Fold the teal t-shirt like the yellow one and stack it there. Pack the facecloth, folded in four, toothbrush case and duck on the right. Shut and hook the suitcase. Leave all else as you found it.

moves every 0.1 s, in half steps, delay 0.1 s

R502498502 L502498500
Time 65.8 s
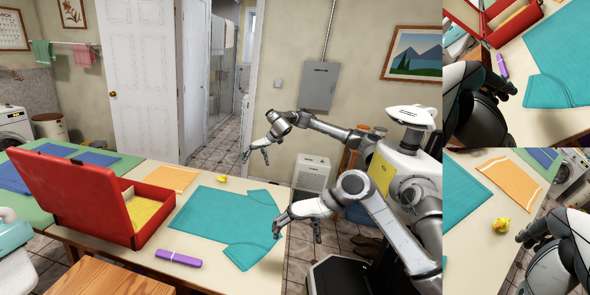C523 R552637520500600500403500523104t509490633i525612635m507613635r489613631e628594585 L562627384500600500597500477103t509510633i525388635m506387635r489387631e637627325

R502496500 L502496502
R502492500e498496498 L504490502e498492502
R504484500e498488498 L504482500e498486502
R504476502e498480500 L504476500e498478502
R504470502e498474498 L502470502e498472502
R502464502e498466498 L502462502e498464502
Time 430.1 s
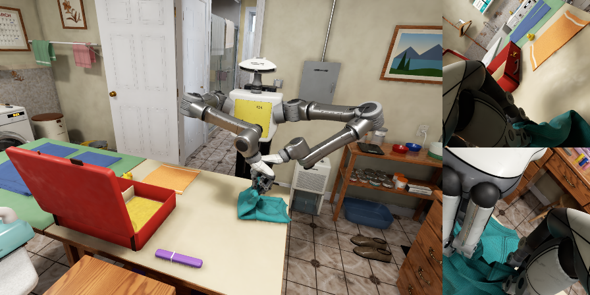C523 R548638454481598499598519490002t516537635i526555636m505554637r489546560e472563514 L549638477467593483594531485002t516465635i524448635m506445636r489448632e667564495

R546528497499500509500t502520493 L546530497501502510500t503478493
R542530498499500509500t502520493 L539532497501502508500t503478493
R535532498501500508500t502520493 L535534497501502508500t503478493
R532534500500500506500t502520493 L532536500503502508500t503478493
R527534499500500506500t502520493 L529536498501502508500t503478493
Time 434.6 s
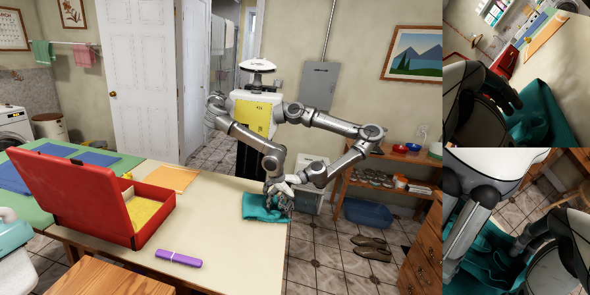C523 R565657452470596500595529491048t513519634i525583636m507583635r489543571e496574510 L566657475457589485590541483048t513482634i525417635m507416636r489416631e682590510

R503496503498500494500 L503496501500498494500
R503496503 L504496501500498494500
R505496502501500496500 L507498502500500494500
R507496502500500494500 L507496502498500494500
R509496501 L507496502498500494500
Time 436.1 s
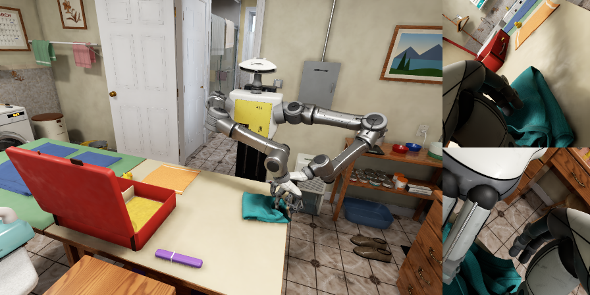C523 R577654451482598498598518490048t513519634i525583636m507583635r489543571e499577510 L578654474470594482595528486048t513482634i525417635m507416636r489416631e684576512

R525474500e534490501 L527476497499500498500
R525466500 L525468500
R523460500 L523462500
R516470503 L515472501
L504486501
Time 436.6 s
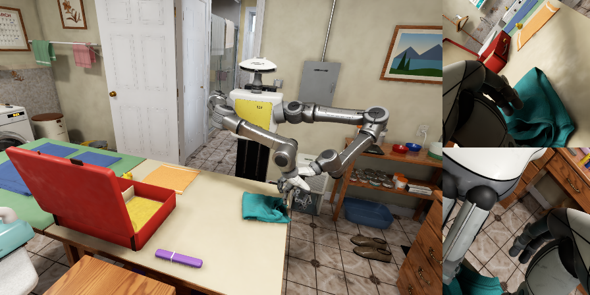C523 R583647450482598498598518490048t513519634i525583636m507583635r489543571e505573511 L584647473470594482595527486048t513482634i525417635m507416636r489416631e687569517

R499496503
hold
R497496503t500498500i500501500m500501500 Lt500501500i500499501m500499500r500499500
R489494504499506498500t499495500i500505500m500505500 L503498501501500502500t499504500i500496501m500496500r500496500
R479490505499512496500t499492500i500508500m500508500 L506498498501500504500t499508500i500492500m500493500r500492500
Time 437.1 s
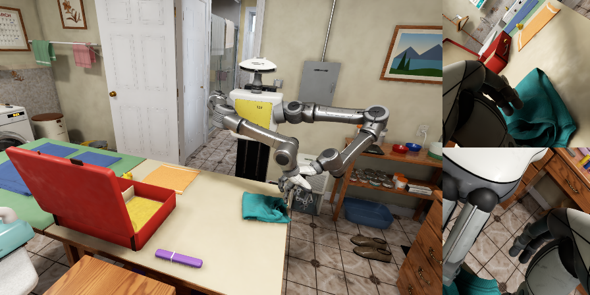C523 R581647450483598499598517488054t513516634i526586636m507586635r489543571e504573511 L584647473470594483595528486053t513484634i525414636m507414636r489414631e687569517

R470488506501518496500t498490500i500510500m500511500 L506498494502502506500t498510500i500490500m500490500r500490500
R466486505501520496500t498489500i500511500m500511501 L506498494502502506500t498511500i500489500m500489500r500489500
R462486507501524496500t498489500i500511500m500511501 L506500494502502506500t498511500i500489500m500489500r500489500
R460484507498524494500m500507500e458466502 L508500493503502508500t498511499i500489499m500489499r500489500
R458484508498526494500 L510500492503502508500t498511499i500489499m500489499r500489500
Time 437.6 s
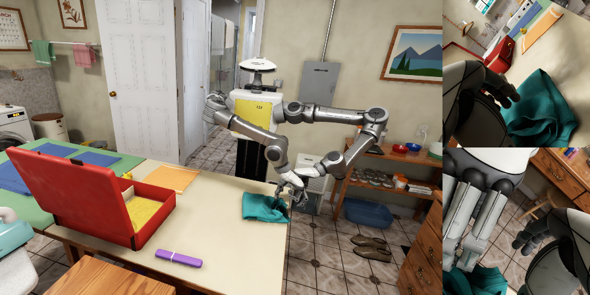C523 R573644451487599501594513469084t510501634i526601636m507601636r489543571e492566511 L586647470464592485593534485087t510500634i525397635m507397635r489396632e688572518

R458484508500528494500 L509498490503502508500t498511499i500490500m500489500r500489500
R455486509500530494500 L509500490503502508500t499508499i500496500m500492500r500492500
R453488510501532496500 L509502490503502509500i500497500
R451492512500534494500 L509502490505502509500
R455492516500534494500 L508500491505502509500
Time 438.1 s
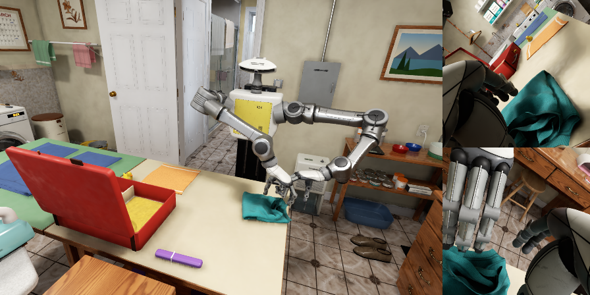C523 R563641453492600503584509446085t510500634i526602636m507602635r489543571e481554514 L588648468457590489590541484103t509510633i525388635m507388635r488387632e689575519

R453496518498536494500e475458515 L506502492503502509500
R454498520499536496500 L506502494503502509500
R455500522499538498500 L504504494504502511500
R455502522499538498500 L502502495504502511500
R454502520497540497500 L501506496504502511500
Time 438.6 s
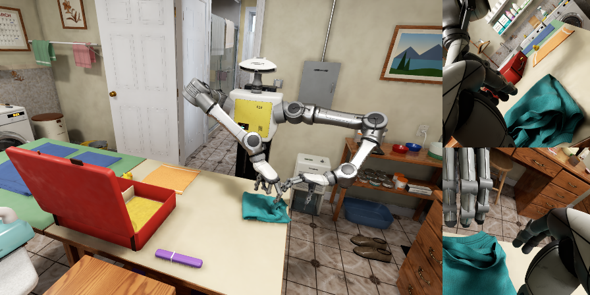C523 R552641457496600504562506422085t510500634i526602636m507602635r489543571e470549518 L590649466449585493585550484103t509510633i525388635m507388635r488387632e689579518

R456502519497540497500 L501506496503502509500
R457504521497538499500e465520508 L501508496503502509500
R458506521498538501500e473514507 L501508496504502511500
R460506520497538499500e477516506 L501512497504500511500
R462506517497538499500 L501514497504500511500
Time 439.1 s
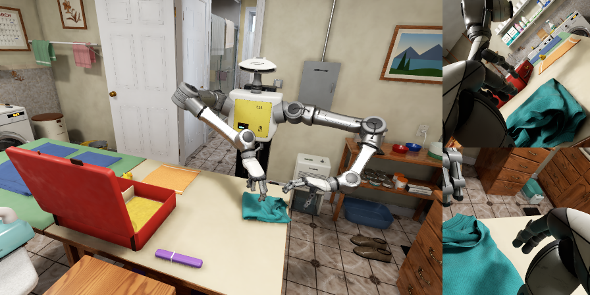C523 R540642461499600501529502404085t510500634i526602636m507602635r489543571e459554521 L590651464440580497579559485103t509510633i525388635m507388635r488387632e688584517

R462506517497536499500 L499516498503502509500
R464508519498536501500 L497516499503502509500
R466510518500534500500 L499516498503500509500
R470512517498532501500 L499518498503500509500
R470520517498532501500e499512498 L499516498503502509500
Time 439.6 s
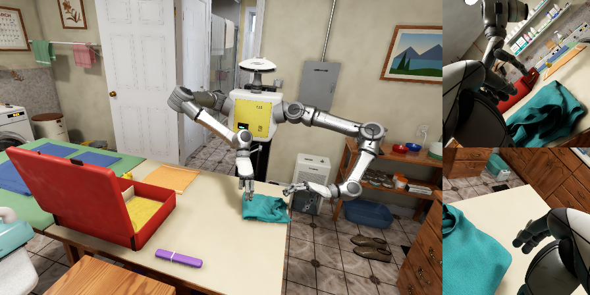C523 R531645465500600500498500400085t510500634i526602636m507602635r489543571e455558522 L590656463433574500573567486103t509510633i525388635m507388635r488387632e686591515

R470530517500530500500e502522495 L498516501503502509500
R475536513500528500500e504530492 L500516500503502508500
R480540511501526502500e507534489 L500516500503500508500
R488546508501520502500e515534488 L500514500502500506500
R496546506500512500500 L500512500502500506500
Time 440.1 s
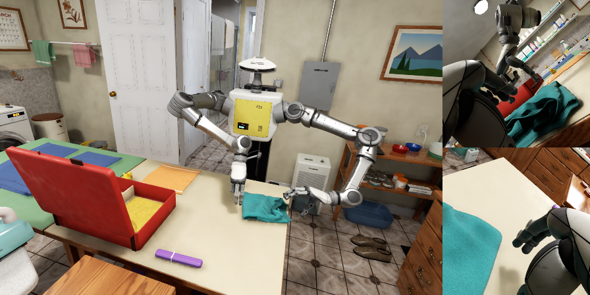C523 R526654467500600500478500403085t510500634i526602636m507602635r489543571e456565520 L590659463428569503568572487103t509510633i525388635m507388635r488387632e684597514

R501548504500504500500 L498512501502502506500
R501542502 L498508501
R501530502 L499506503501500502500
hold
hold
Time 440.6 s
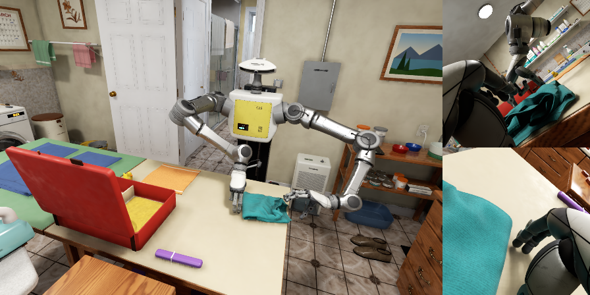C523 R527663467500600500476500403085t510500634i526602636m507602635r489543571e457573519 L589662462426567504566574487103t509510633i525388635m507388635r488387632e683601514

R499498503
hold
R503500501
R510498499
R516498497
R520498495
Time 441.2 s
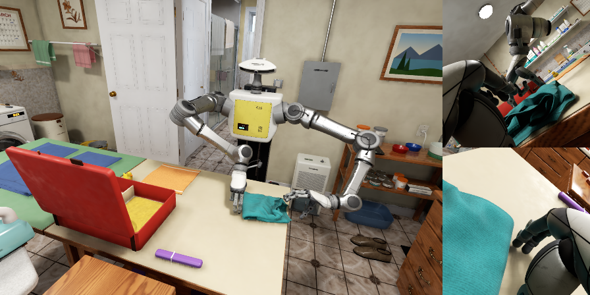C523 R528663467500600500476500403085t510500634i526602636m507602635r489543571e459573518 L589662462426567504566574487103t509510633i525388635m507388635r488387632e683600514

R521500495e526500489
R523498494
R523498494
R523500494
R521498493
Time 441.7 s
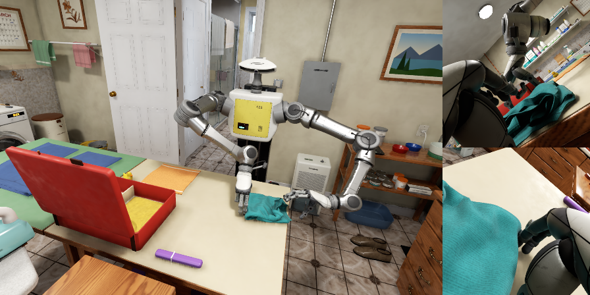C523 R534664465500600500476500403085t510500634i525602636m507602635r489543571e464573516 L589662462426567504566574487103t509510633i525388635m507388635r488387632e683600514

R521498495
R518498496
R514498497
R508498499
hold
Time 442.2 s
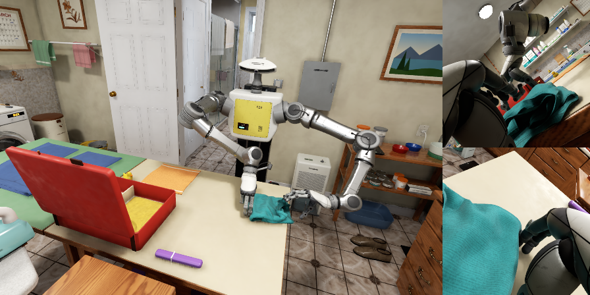C523 R539664463500600500476500403085t510500634i525602636m507602635r489543571e468574515 L589662462426567504566574487103t509510633i525388635m507388635r488387632e683600514

hold
hold
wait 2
R504498501
R512498498
R518498496
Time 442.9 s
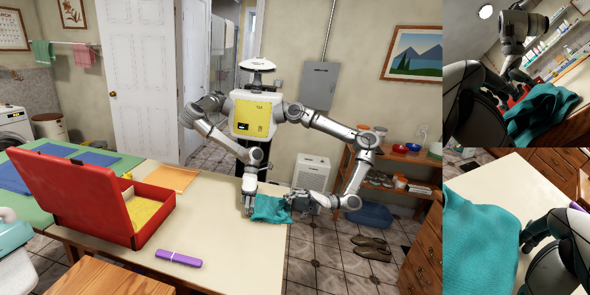C523 R541664462500600500476500403085t510500634i525602636m507602635r489543571e469575514 L589662462426567504566574487103t509510633i525388635m507388635r488387632e683600514

R518498496
R516498499e523496494
R514498497e517498494
hold
hold
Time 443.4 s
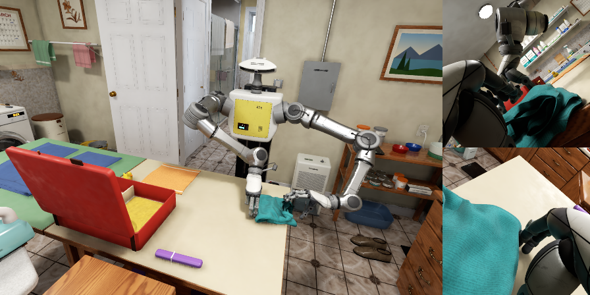C523 R544664461500600500476500403085t510500634i525602636m507602635r489543571e473575513 L590662462426567504566574487103t509510633i525388635m507388635r488387632e683600514

hold
hold
hold
hold
hold
